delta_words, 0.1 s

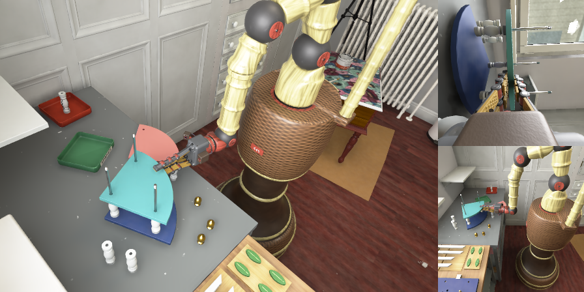R -84 736 617, -76 0 -65, 0 -100 0, 13. Base. Camera 1628, 10 70 71, 99 -14 0

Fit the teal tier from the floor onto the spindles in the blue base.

R right 0 tipaway 0 open 12 B500500500
